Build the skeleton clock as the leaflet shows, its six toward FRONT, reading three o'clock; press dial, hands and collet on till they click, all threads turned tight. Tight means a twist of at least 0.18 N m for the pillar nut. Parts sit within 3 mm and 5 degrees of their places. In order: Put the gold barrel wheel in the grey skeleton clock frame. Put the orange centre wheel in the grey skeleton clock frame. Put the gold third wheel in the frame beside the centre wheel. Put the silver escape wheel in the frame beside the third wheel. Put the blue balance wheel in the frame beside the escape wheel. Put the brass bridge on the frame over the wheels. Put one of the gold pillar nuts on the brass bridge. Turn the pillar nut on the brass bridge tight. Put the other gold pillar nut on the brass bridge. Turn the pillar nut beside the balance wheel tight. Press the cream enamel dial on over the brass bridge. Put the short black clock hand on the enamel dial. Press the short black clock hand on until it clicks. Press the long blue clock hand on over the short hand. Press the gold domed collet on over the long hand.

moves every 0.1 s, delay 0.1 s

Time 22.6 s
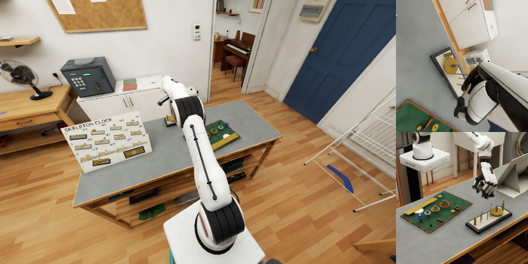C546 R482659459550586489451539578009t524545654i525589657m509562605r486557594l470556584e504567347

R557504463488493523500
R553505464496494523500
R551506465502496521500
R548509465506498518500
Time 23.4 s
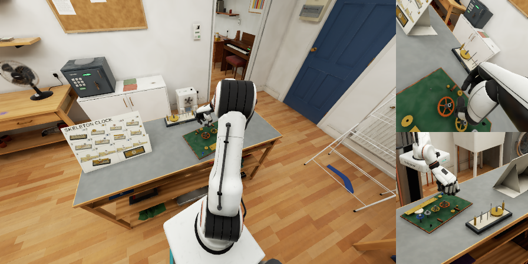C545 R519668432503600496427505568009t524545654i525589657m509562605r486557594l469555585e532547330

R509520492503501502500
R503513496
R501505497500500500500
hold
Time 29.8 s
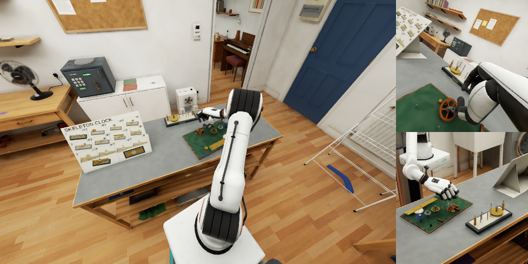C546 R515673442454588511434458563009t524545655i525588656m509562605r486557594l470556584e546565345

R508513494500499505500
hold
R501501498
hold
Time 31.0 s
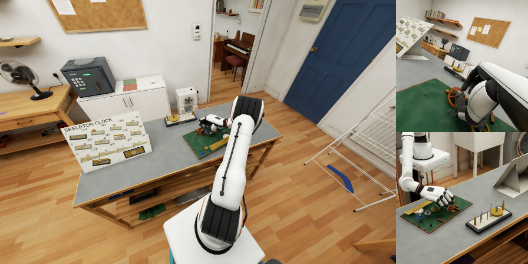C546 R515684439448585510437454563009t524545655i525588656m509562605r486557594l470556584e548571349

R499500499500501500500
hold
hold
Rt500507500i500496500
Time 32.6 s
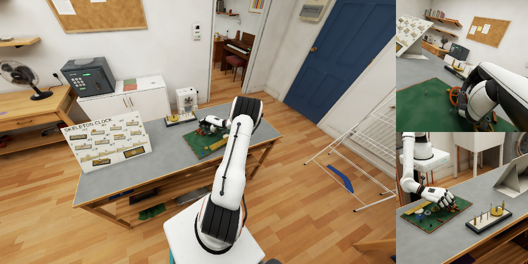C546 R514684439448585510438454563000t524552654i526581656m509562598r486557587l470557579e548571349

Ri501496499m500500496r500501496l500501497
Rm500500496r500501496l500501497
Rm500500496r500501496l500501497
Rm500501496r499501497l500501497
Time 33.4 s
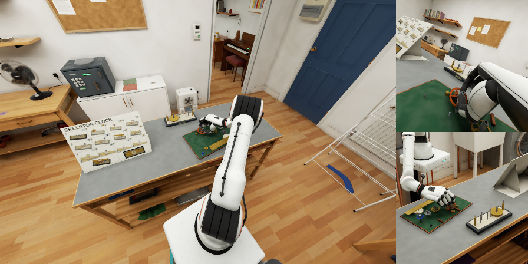C546 R514679440448585510438454563000t524552654i526581656m509564589r485560580l469559573e547568347

R484472513499501496500
R473474521498502493500
R464477527497503490500
R462480529497504488500
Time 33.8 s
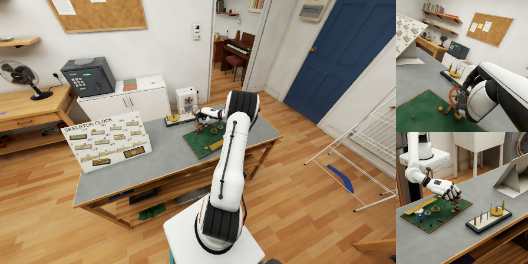C546 R504669448457590508435463566000t524552654i526580656m509564589r485560580l469559573e538562345

R461480531498504487500
R461480531498504486500
R461480531497505486500
R460480532497505486500
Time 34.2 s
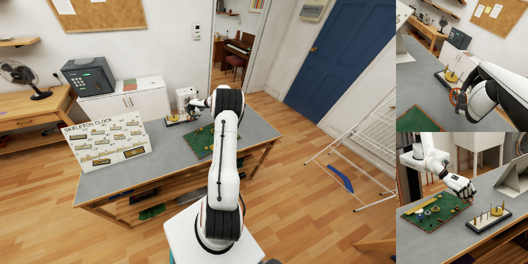C546 R488662462475597503433481572000t524552654i526580656m509564589r485560580l469559573e526562346

R462481531498505487500
R462481530498504488500
R466483528498503490500
R471487524499503493500
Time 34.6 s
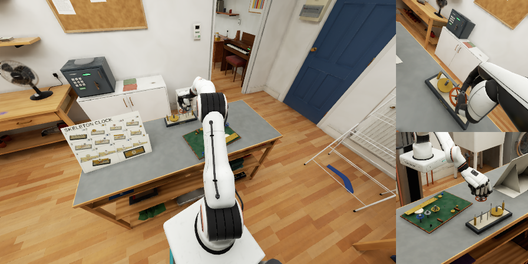C546 R473655474492600498435497576000t524552654i526580656m509564589r485560580l469559573e515571353

R477492519500502495500
R484497513
R491500507501501499500
R496500502
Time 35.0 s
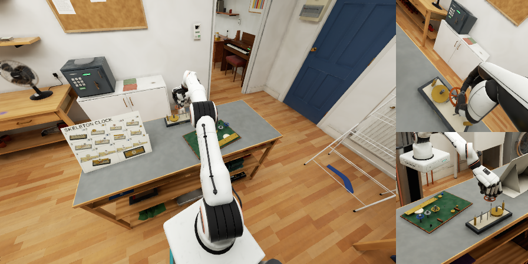C546 R466654480497600497437501578000t524552654i526580656m509564589r485560580l469559573e510582358

R499499500
hold
hold
hold
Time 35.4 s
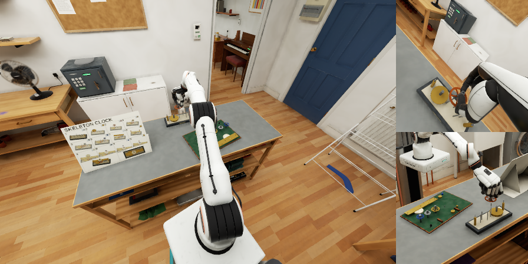C546 R466654481497600498437500578000t524552654i526580656m509564589r485560580l469559573e510582358

hold
hold
R501499499
hold
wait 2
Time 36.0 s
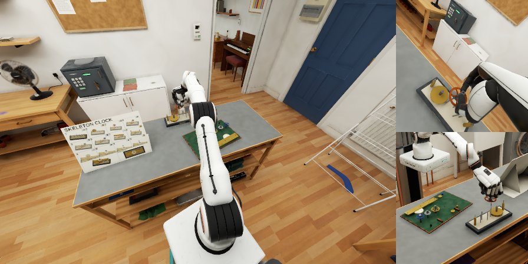C546 R466654481497600498437500578000t524552654i526580656m509564589r485560580l469559573e510582358

R499499499
R498501500
R497502501
R497503501
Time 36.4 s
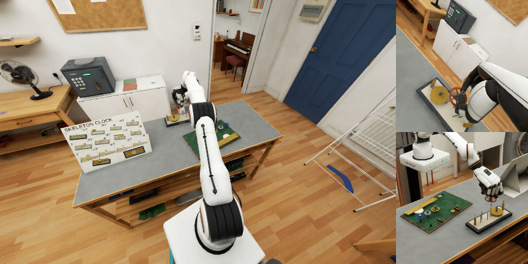C546 R465655481497600498437500578000t524552654i526580656m509564589r485560580l469559573e510584359

R498503500
R500504499
R501504498
R502504498
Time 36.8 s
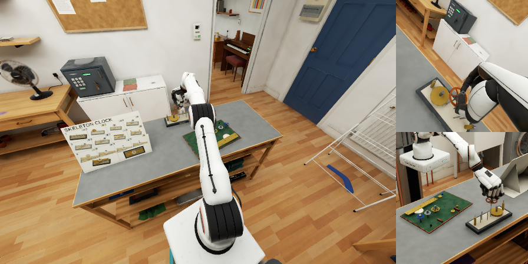C546 R465657482497600498437500578000t524552654i526580656m509564589r485560580l469559573e509584359

R502504498
R502504498
R501504498
R501504498
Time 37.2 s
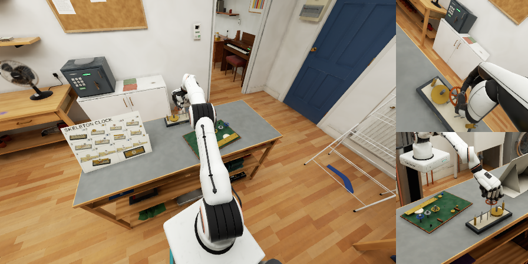C546 R465659481497600498437500578000t524552654i526580656m509564589r485560580l469559573e510584359

R500505498
R500504499
R500504499
R500504499
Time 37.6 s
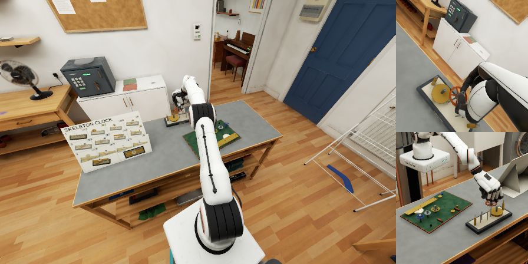C546 R465661481497600498437500578000t524552654i526580656m509564589r485560580l469559573e510585359

R500505498
R500505498
R500504499
R501511499
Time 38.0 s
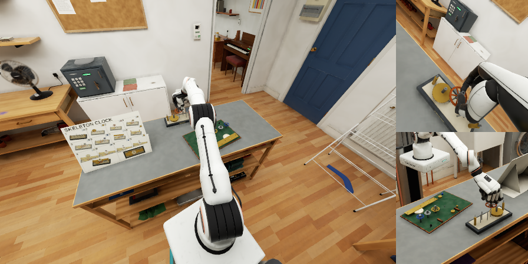C546 R465664481497600498437500578000t524552654i526580656m509564589r485560580l469559573e510585359

R501534498
R500551498
R500538498
hold
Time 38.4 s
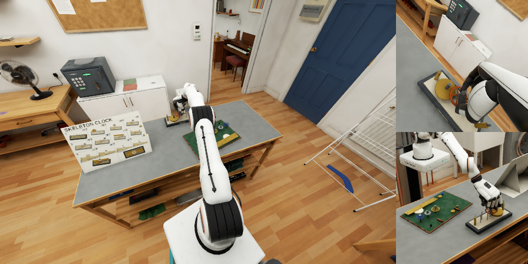C546 R465680481498600497437501578000t524553654i526581656m509564589r485560580l469559573e509591361

R500498498500500500500
R500500499500500500500
hold
hold
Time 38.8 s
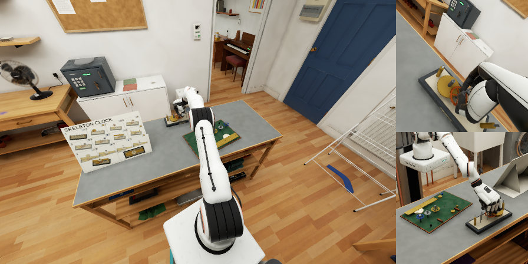C546 R465680481497600497437500578000t524552654i526581656m509564589r485560580l469559573e509591361

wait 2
Rt501504499r500501499
Rt501502500i501498499
R501498499t500499500i500500501r500499500
Ri500501500r500499500
Rt500498500i500502500
Rt500498499i500502499
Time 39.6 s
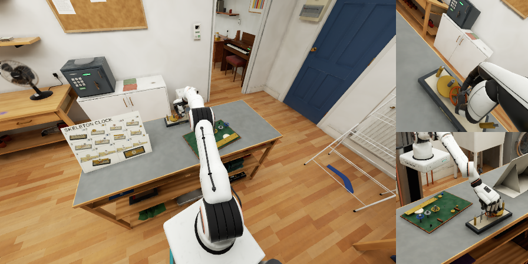C546 R465680481497600497437500578001t524551654i526582657m509564589r486560580l469559573e509591361

Rt500496500i499503500
Rt500497500i499503500
Ri499503500m500499504r500499502l500499502
R500497498t500499500m500498509l500499504
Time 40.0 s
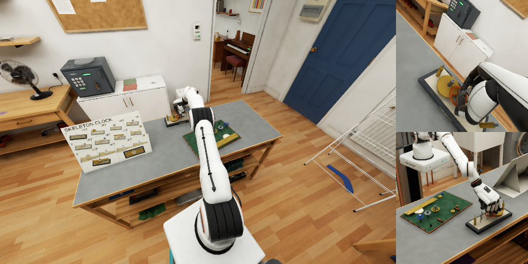C546 R465680481497600497437500578006t524548654i525586657m509564589r486560580l469559573e509591361

R500490498t500497500i500502500m500497511r500498508l500498504
R500480499i500502500m500499510r500499506l501498508
R500470499499501499500m500500503
R502463498498503497500m500500503r500500503l500501504
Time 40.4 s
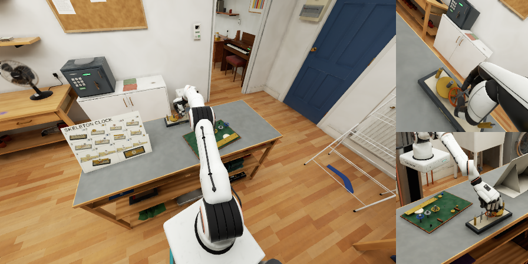C546 R465675481497600497437500578008t524545654i525588657m509561602r486558587l469556580e509588360

R508456494495507493500m499500503r500500503l501500502
R516454489492511488500r500500503l501500502
R529461483492514484500r500500503
R540474476492516482500r500500503l500499501
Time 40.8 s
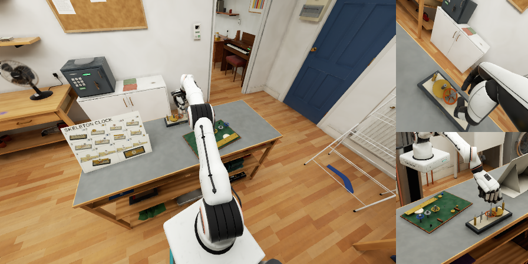C546 R471657478508599489448514585009t524544654i525589657m508561605r486558591l470556584e508582357

R547488472494518480500
R549500471497518478500
R547509470500517478500
R546514471503515478500l501500500
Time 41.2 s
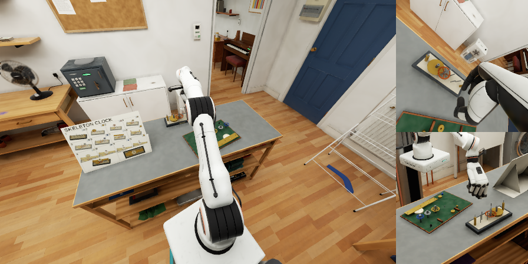C546 R492653466530593478479529593009t524544654i525589657m508561605r486557593l469556584e507568349

R545517471506512480500
R544519471508508482500
R545520470510506484500
R546521469511503487500
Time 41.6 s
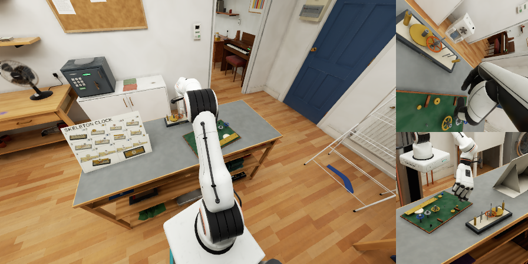C546 R513660454549585480502521598009t524544654i525589657m508561605r486557593l470556584e509558340

R547521469511501490500
R545520470510499492500
R537517475507498495500
R530515479505499497500
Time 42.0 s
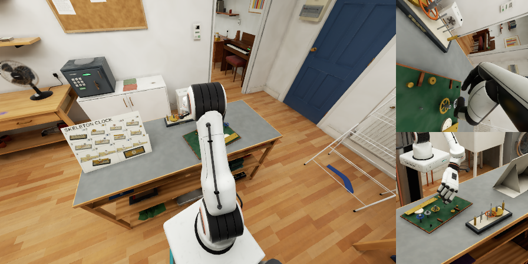C545 R533669443560580493505504600009t524544654i525589657m508561605r486557593l470556584e514550333

R523513484503499498500
R515513489
R509508493501500499500
R503503497
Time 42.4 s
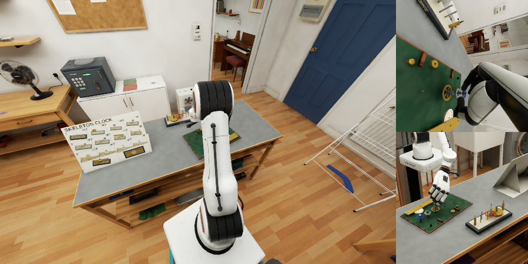C545 R542674438561579498504500600009t524544654i525589657m508561605r486557593l470556584e516549332

hold
R500499499
hold
R499502500
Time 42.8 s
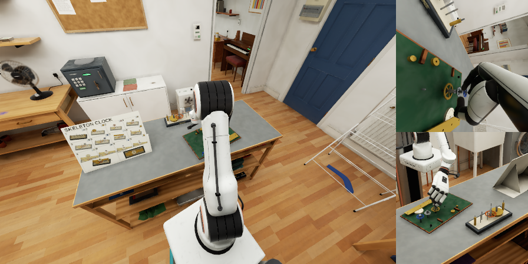C546 R542675438562579498504499600009t524544654i525589657m508561605r486557593l470556584e516549332

R497506501
R496511501
R497514500
R498513500500500500500
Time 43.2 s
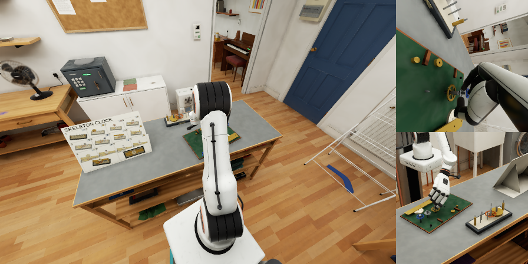C546 R541679438562579498504500600009t524544654i525589657m508561605r486557593l470556584e515552335

R499510499
R500505499
R500502499
hold
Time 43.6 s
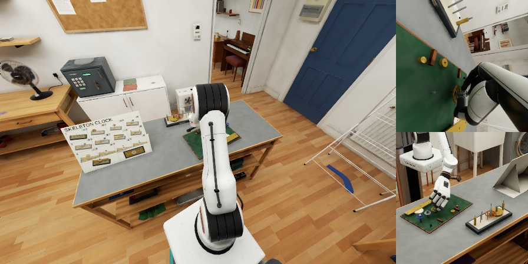C546 R540683438562579498504500600009t524544654i525589657m508561605r486557593l470556584e514553337

hold
Ri500499500
Rt500505500i500495500
hold
Ri500495500
Rt500502501i500494500
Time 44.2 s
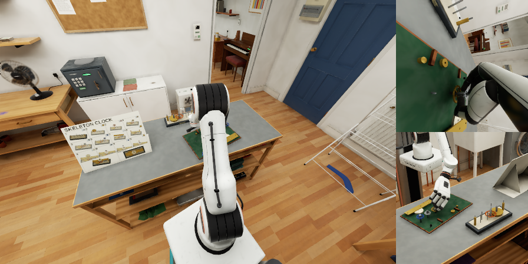C546 R540683439562579498504500600003t524549654i525586657m508561605r486557593l470556584e514553337

Rt500502500i501494499
Rt500503500i501494499
Rt500504500i501494500
Rt500500499i500498499
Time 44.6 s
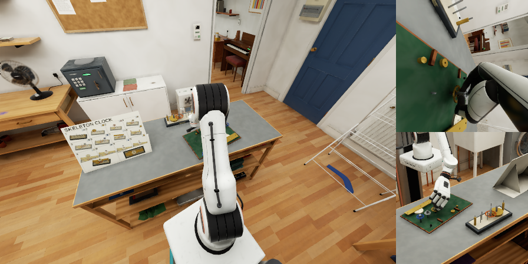C546 R540683439562579498504500600000t524550655i526581657m508561605r486557593l470556584e514553337

Rt501502498i501497497m500501497r500500497l500500498
Rt501504497i501496496m501500495r500500496l501500496
Rr500500496l501501496
Rt500505498i500495498m500500495r500500496l501501496
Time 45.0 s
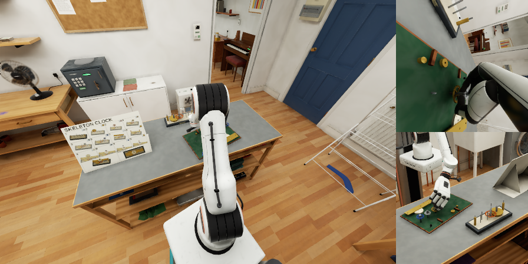C546 R540683439562579498504500600000t525551654i527579656m509562601r486557590l470556581e514553337

Rm500500496r500500496l501501496
Rm500500496r500501496
Rm500500496r500501496l500501497
Rm500500496r500501496l500501497
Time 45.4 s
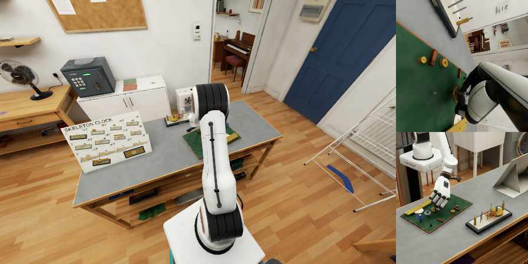C546 R540683439562579498504500600000t524551654i526579656m509562596r486558585l470557577e514553337

Rm500500496r499501496l500501497
R500492499m500501496r499501497l500501497
R500483499
R495476503500499500500m500502498r500502498l500501499
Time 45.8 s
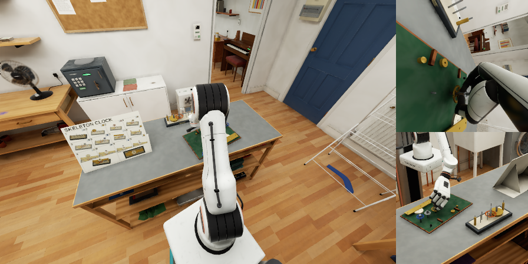C546 R540681438562579498504500600000t524551654i526579656m509562590r486559581l469559573e515552335

R488473508
R477476517499498500500
R467483524500496500500
R461489528500495500500
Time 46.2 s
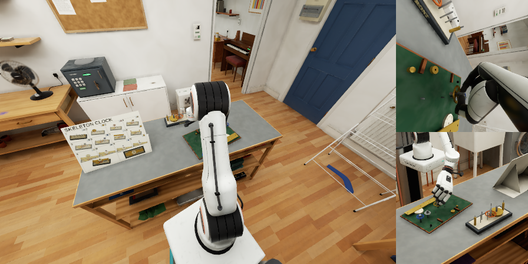C545 R533671444562579499502500600000t524551654i526579656m509564589r486560580l469559573e512551334

R459491529500494500500
R459491529500493500500
R459491530501492501500
R460491529501492501500
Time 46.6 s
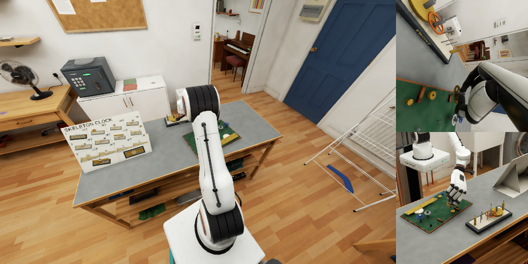C546 R515667458562578504492501600000t524551654i526579656m509564589r486560580l469559573e505558340

R460491529501492501500
R459491530501492501500
R459491530501492500500
R460491530501493500500
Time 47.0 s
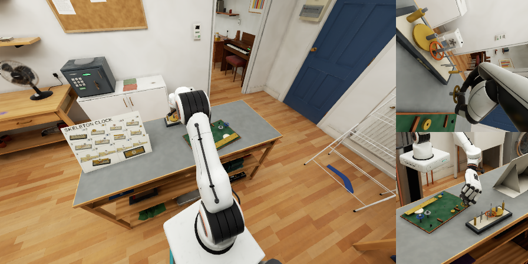C546 R497664471561579510481501598000t524551654i526579656m509564589r486560580l469559573e499567345

R461492529502494501500
R466492526502495501500
R470493523501496501500
R478497518501497501500
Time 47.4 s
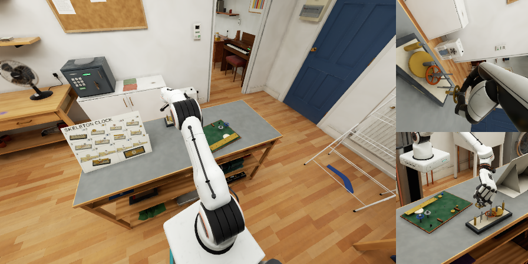C546 R481661483560579515474501597000t524551654i526579656m509564589r486560580l469559573e493580351

R485502512
R492503506
R497500502502499500500
hold
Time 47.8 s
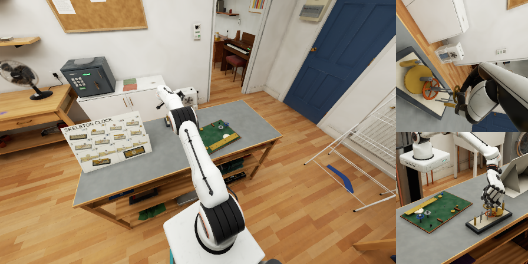C546 R475662488559579516472501596000t524551654i526579656m509564589r486560580l469559573e491586354

hold
hold
R501501500
R501503501
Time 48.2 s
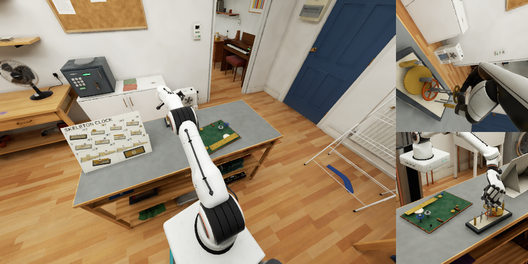C546 R475662488559579518472500596000t524551654i526579656m509564589r486560580l469559573e491585354

R501504501
R500504501
R500504500
R500505499
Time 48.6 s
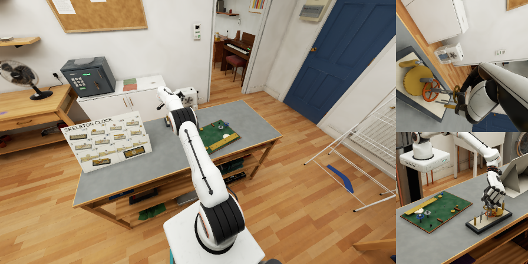C546 R475664489559579517472500596000t524551654i526579656m509564589r486560580l469559573e491588354

R501505498
R501504498
R501504498
R501504497
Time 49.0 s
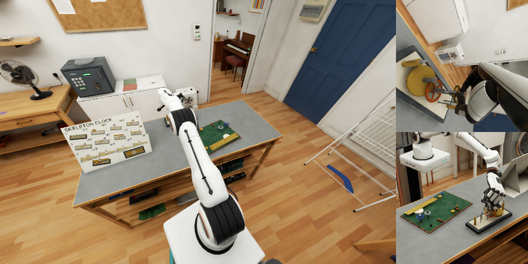C546 R475666489559579518472500596000t524551654i526579656m509564589r486560580l469559573e491588355

R501505498
R501504499
R501505499
R501504499
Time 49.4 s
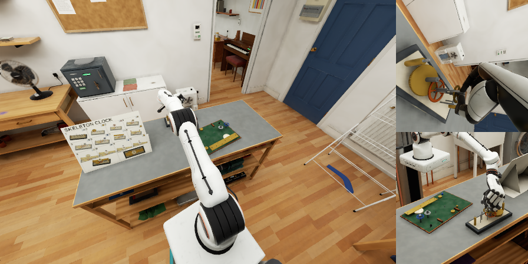C546 R475669488559579518472500596000t524551654i526579656m509564589r486560580l469559573e491588355

R500504498
R500504499
R500505499
R501505499
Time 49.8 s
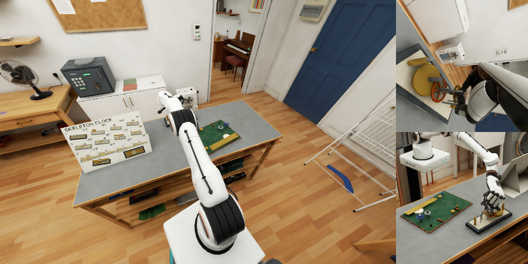C546 R475671488559579518472500596000t524551654i526579656m509564589r486560580l469559573e490590355

R501505498
R501504499
R500504499
R500504499
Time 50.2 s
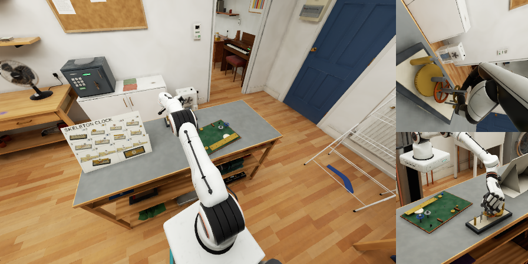C546 R475674488559579518472500596000t524551654i526579656m509564589r486560580l469559573e490591355

R500504499
R501504499
R501505499
R501505499
